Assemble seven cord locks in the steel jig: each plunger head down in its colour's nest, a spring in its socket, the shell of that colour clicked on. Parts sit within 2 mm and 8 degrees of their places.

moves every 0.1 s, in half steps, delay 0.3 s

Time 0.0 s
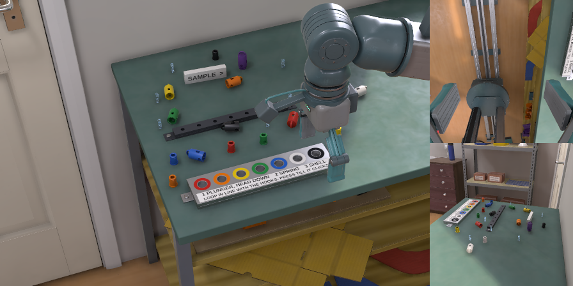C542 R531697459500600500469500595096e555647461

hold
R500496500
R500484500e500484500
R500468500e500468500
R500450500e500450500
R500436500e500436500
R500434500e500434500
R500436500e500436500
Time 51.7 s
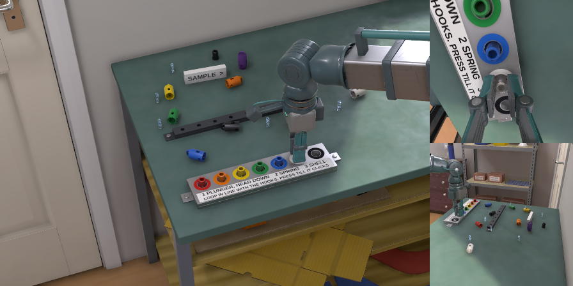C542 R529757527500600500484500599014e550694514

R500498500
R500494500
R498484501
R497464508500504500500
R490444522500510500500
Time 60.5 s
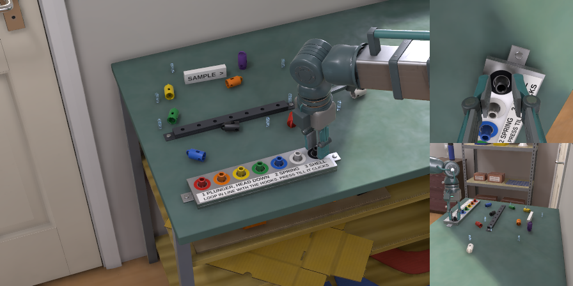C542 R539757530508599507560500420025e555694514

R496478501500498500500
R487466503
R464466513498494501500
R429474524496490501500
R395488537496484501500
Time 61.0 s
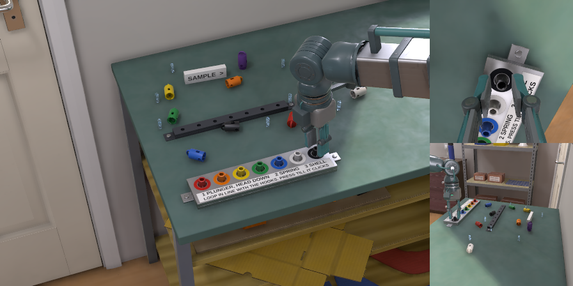C542 R539755531508599507560500420025e555692514

R369496544496482501500
R356498550495480504500
R351500551495478504500
R350500552495478504500
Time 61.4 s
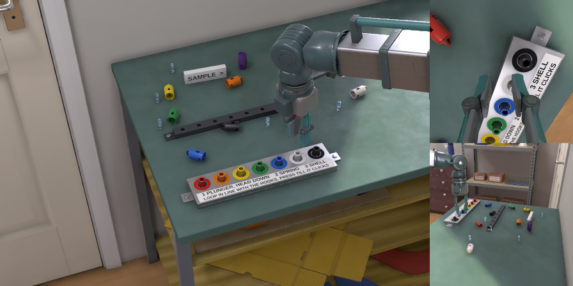C542 R527751535507600505565499424025e547689518

R350500552495478504500
R348500550497478505500
R350504549497478505500
R351508551497478505500
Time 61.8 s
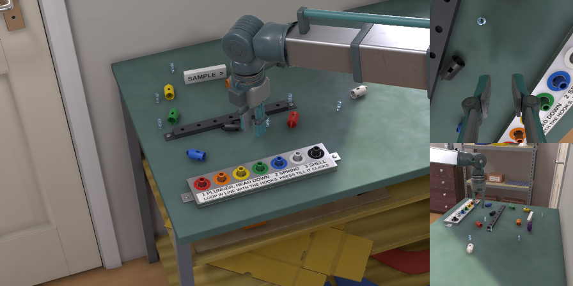C542 R503751543505600503574498432025e524689527

R351510551495478504500
R354512551495478504500
R362512547498480504500
R386510539498484504500
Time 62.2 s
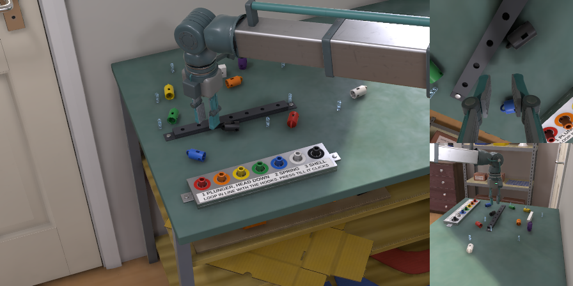C542 R479751551503600502582499442025e502690537

R420506526500488503500
R455502515
hold
hold
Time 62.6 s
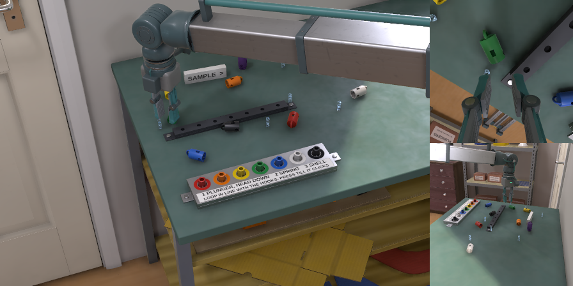C542 R457753558501600500587499451025e480692546

hold
hold
R503514500498510501492
R504526502498518501500
R505532503498518501500
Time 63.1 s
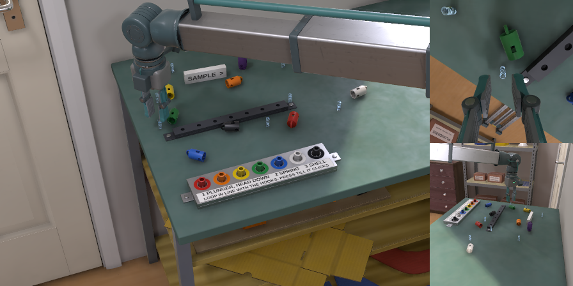C542 R453753560500600500588500453025e475693548

R503530503
R501520502
hold
hold
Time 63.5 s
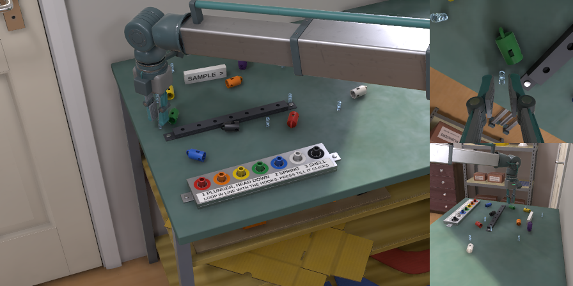C542 R454757560500600500584500446017e476695548

hold
R500500500500500500490
hold
hold
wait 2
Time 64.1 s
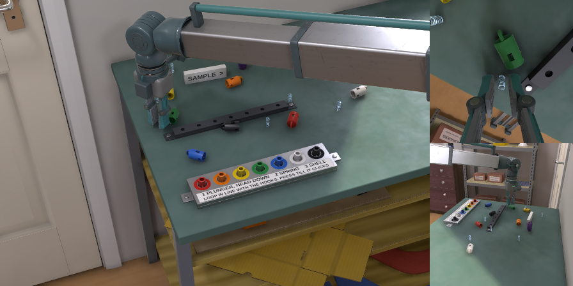C542 R454759560500600500584500446017e476698548

R500500500500500500497
hold
R502494499
R503484495
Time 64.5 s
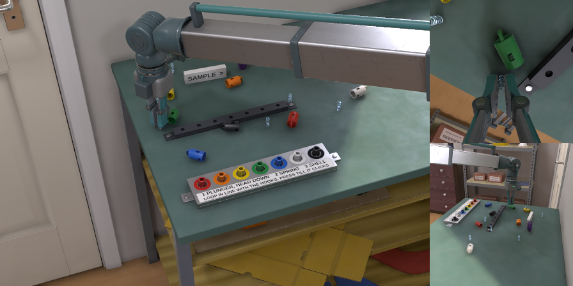C542 R454759560500600499584500446007e476698548

R512464477
R524446454
R539434419
R554434394
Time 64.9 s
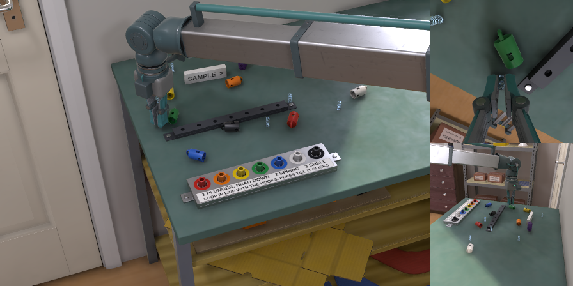C542 R454758560500600499584500446007e476697548

R564450375
R569472368
R569492365
R567506366
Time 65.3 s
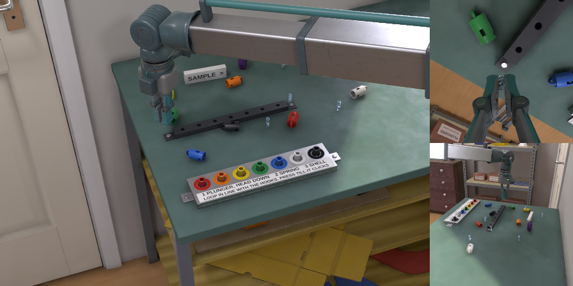C542 R459749549499600500584500446007e482688538

R562518373
R557524385
R542522414
R529516444
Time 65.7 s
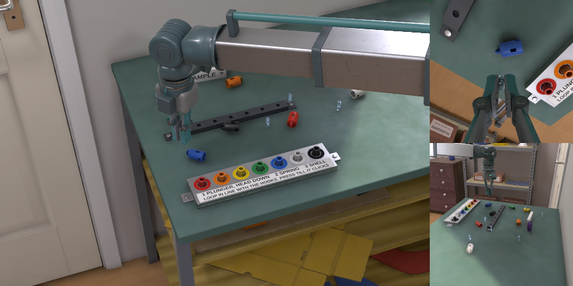C542 R470745527499600500584500446007e494685518

R514508473
R507504489
hold
hold
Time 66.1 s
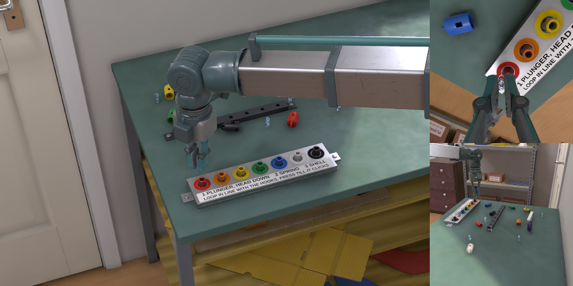C542 R478749512500600500584500446007e502688504

hold
R500506500
R500510497
R500516497
R499518498
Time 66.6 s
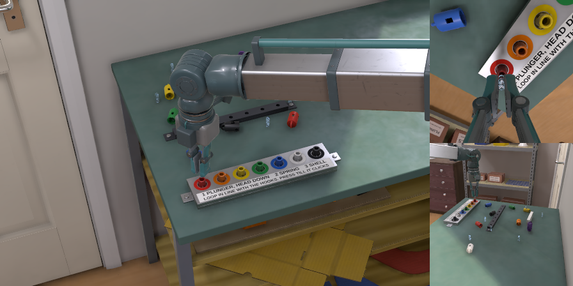C542 R479749510500600500584500446007e503688503

R500520500
R500518500
hold
hold
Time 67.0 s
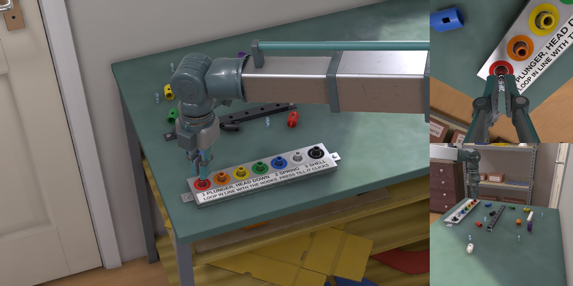C542 R479751510500600499584500446007e503690503

hold
R500500500500500500510
hold
hold
hold
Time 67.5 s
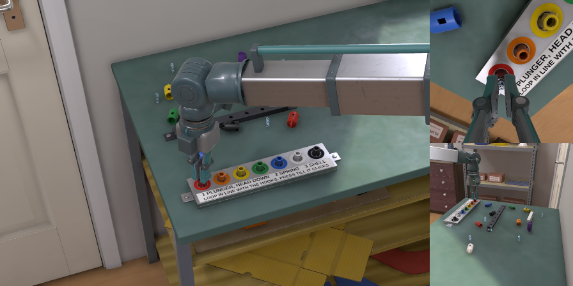C542 R479754510500600499584500446007e503692503

hold
hold
hold
R500494500
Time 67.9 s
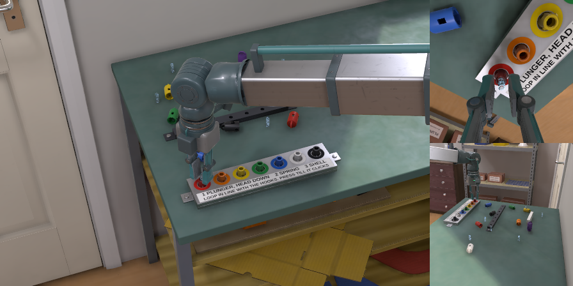C542 R479754510500600499584500446017e503692503

R500484503
R498470510500502500500
R491462523500504500500
R479466555500512500500
R466480587500518500500
R454490618500524500500
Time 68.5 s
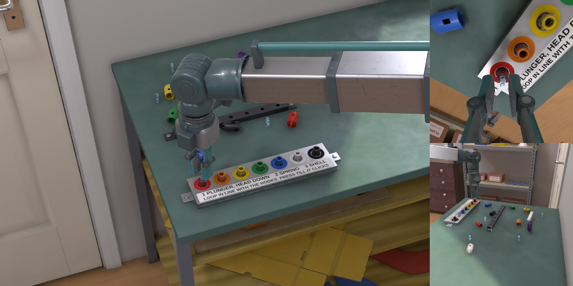C542 R479751511500600500584500445017e503690503

R447496638500528500500
R444498647500530500500
R443502652502530499500
R443506652502530499500
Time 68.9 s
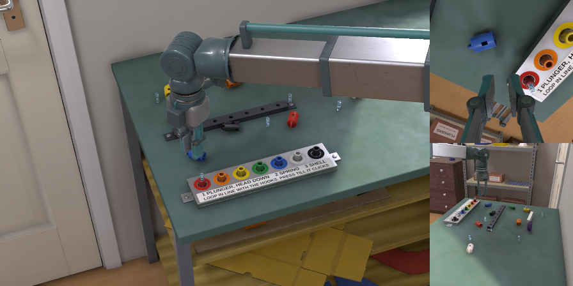C542 R473747525500600499578500437017e498687513

R443512652502530499500
R443518652500530500500
R444524650500530500500
R445528642501530502500
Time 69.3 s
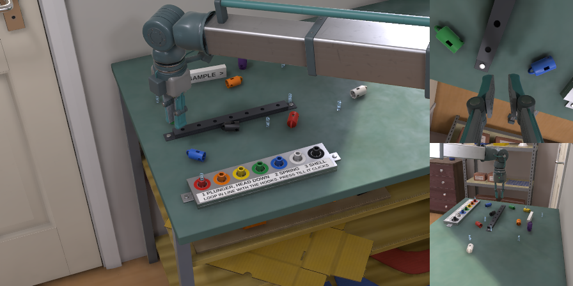C542 R464747549500600500566500425017e487687535

R452526628501526502500
R464520596503520500500
R477512562502512499500
R489506530
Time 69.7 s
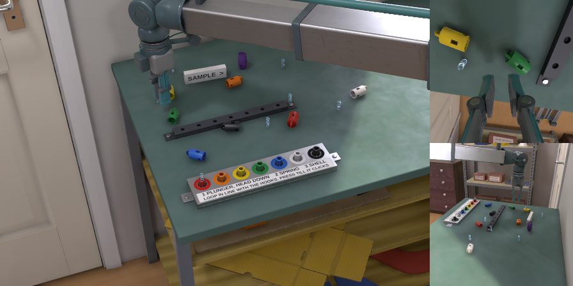C542 R455751573500600499552499415017e477690558

hold
R498500504
hold
hold
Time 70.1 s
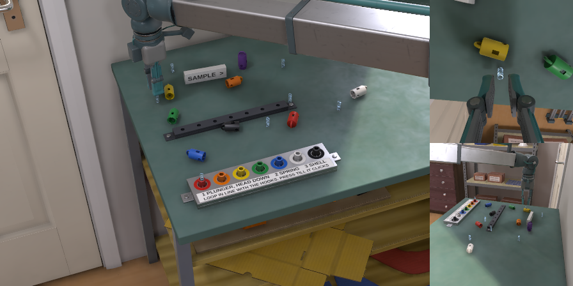C542 R451753584501600500546500411017e471693570

R500500500
R502506499500502503500
R502518499
R502528499
R500530500
R500524500
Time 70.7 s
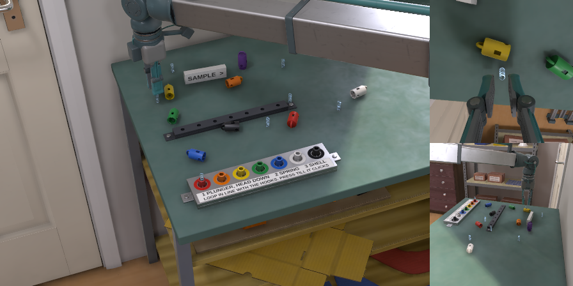C542 R451754584500600500546500411017e471693570

hold
hold
hold
hold
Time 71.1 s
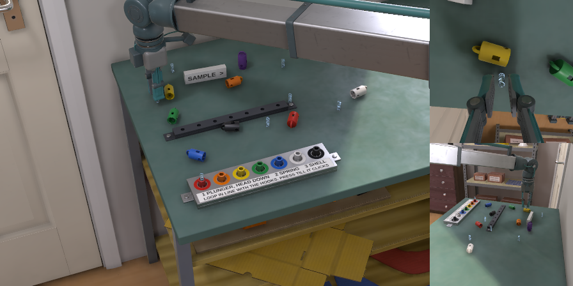C542 R451758584499600500545500411017e472697570

R500502500500500500490
hold
hold
hold
hold
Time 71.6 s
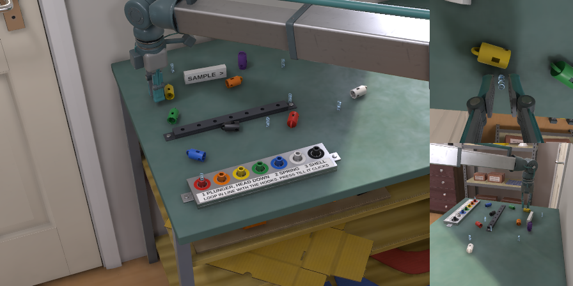C542 R451759584499600500545500411017e472698570

hold
R500496497500500500497
R500490497
R508474485
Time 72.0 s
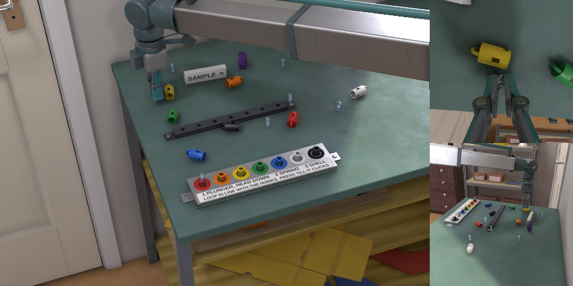C542 R451759584499600500545500411007e472698570

R521454463
R538442431
R556442397
R570454369
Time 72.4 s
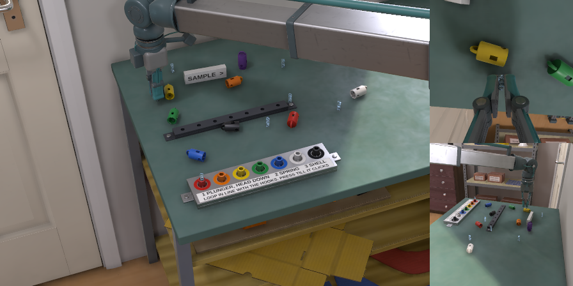C542 R452757583499600500545500411007e472696570

R578474357
R580488350
R581496352
R580500350
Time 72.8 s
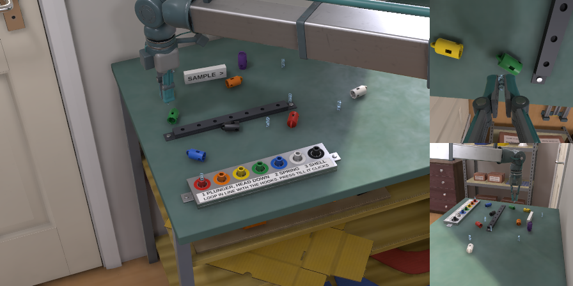C542 R460748566499600500545500411007e481688556

R580504350
R580506353
R579508356
R569508375
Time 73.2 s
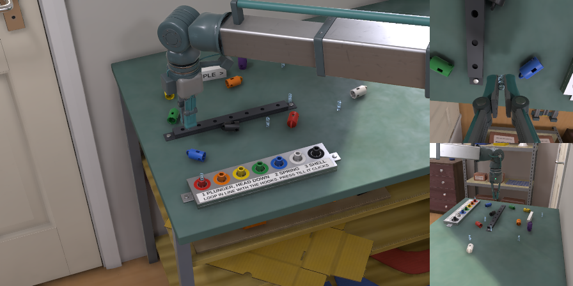C542 R474747542499600500545501411007e495687533

R553508405
R532506439
R517506467
hold
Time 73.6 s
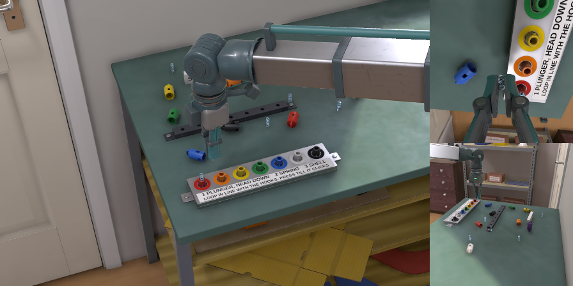C542 R486748519499600500545501411007e508687512

hold
hold
hold
R500504500
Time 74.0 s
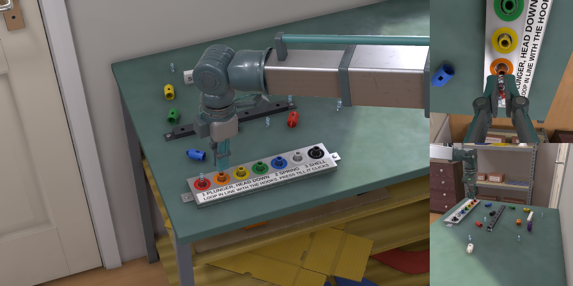C542 R489749513499600500545501411007e513688505

R501510502
R501516502
R500518500
R500518500
R500516500
R500512500
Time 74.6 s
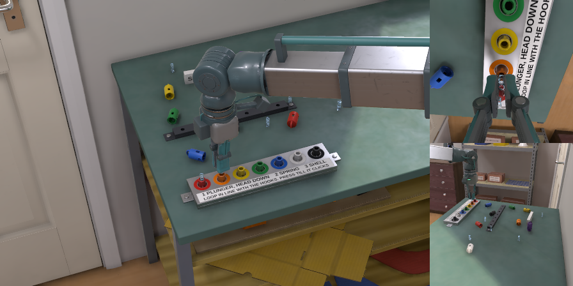C542 R489750513499600500545500411007e513689505

hold
hold
hold
R500500500
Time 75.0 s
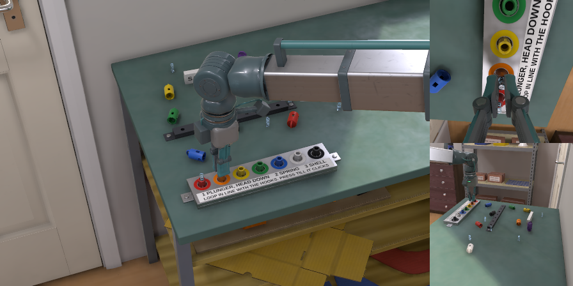C542 R489753513499600500545500411007e513691505

hold
R500500500500500500510
hold
hold
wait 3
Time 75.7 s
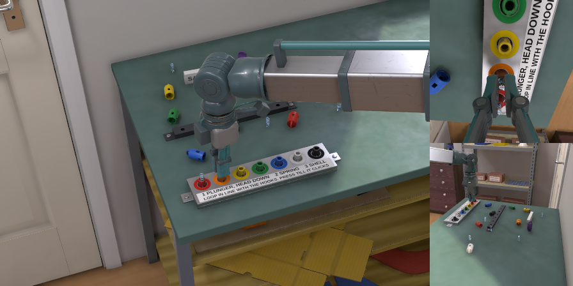C542 R489753513499600500545500411008e513692505

R500496500
R500490500
R498476504500498500500
R496456514500496500500
R488442539502492499500
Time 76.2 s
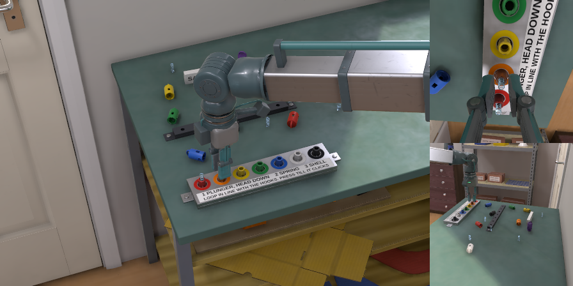C542 R489753513499600500545500411017e513692505

R477440572502484499500
R467456607503476497500
R460474632503470497500
R456488645503468497500
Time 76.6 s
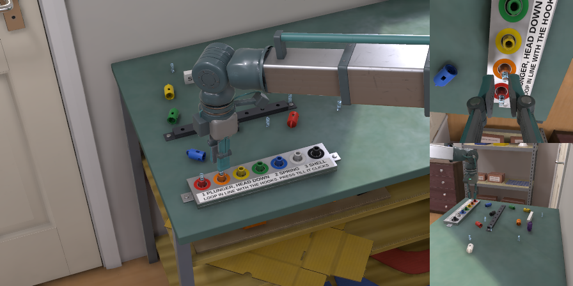C542 R489747515499600500547500412017e512687507

R454496652504466499500
R452498654506466498500
R452500654506466498500
R452500654505466496500
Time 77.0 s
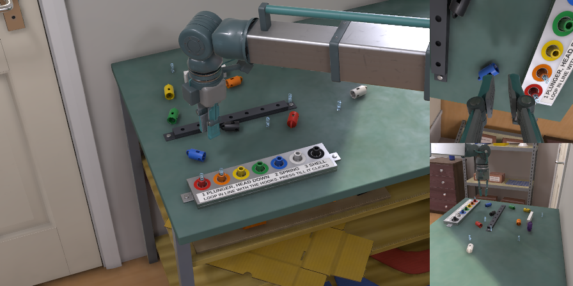C542 R483742534501600501559501420017e505682523

R454500652505466496500
R454506652505464496500
R455514654505466496500
R454528652505466496500
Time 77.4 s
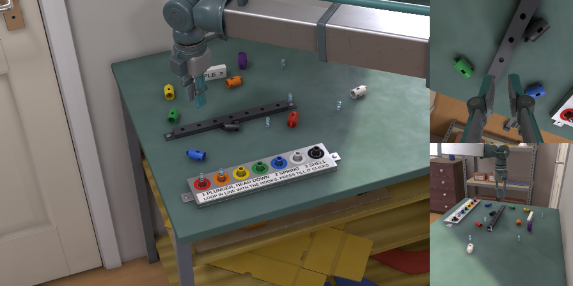C542 R475742559501600504574502432017e496682545

R452540654505466496500
R454548650505466496500
R458548641505468496500
R465542616503474497500
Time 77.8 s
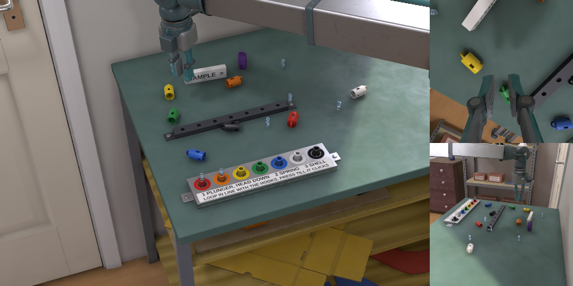C542 R467743584503600506586501448017e486684567

R477530580503482497500
R486518546503490500500
hold
R498502507
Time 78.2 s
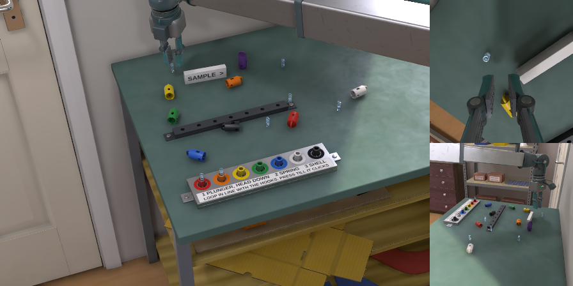C542 R460751608504600509594500465017e478691587

hold
hold
R502512499
R502524499499500498500
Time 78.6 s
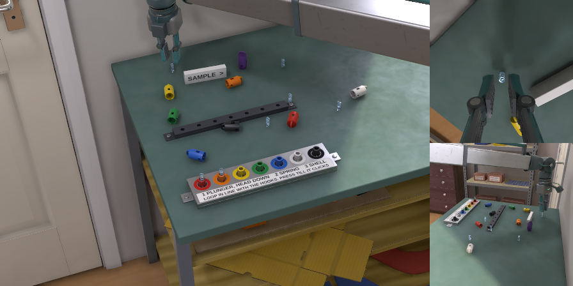C542 R458753613503599510595500469017e476693592

R502532499
R500530500
hold
hold
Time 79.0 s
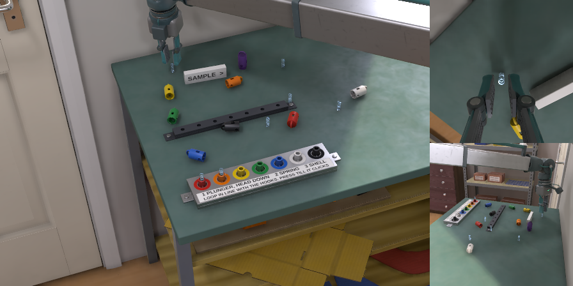C542 R459755613503599510595500469017e476695592

hold
hold
R500502500500500500490
hold
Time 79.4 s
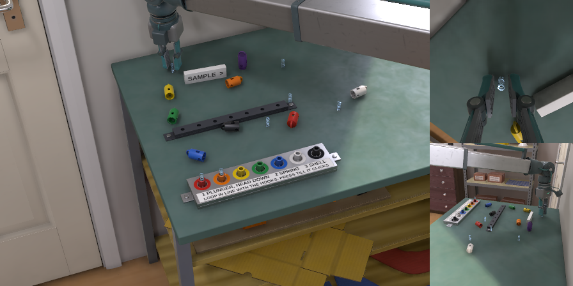C542 R459758613504599510595499469017e476698592

hold
hold
R500498500
R500494500
R499484498
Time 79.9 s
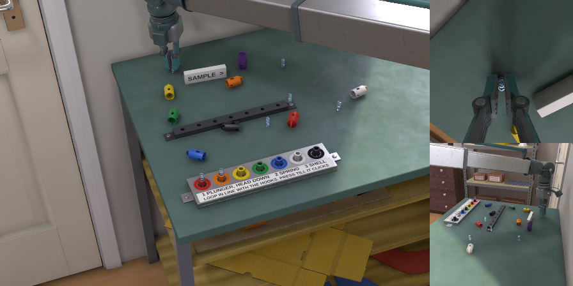C542 R459759613504599510595499469007e476698592

R503464492
R507444478
R523432446
R537432414
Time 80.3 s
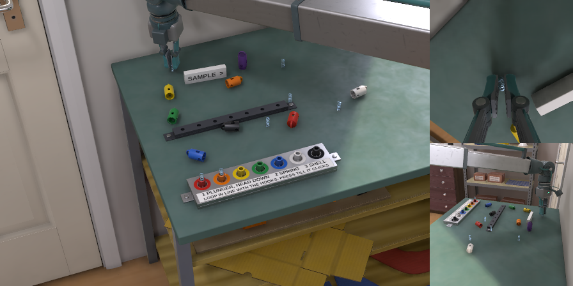C542 R459757613504599510595499469007e476697592

R550450383
R557470367
R561486356
R561496353
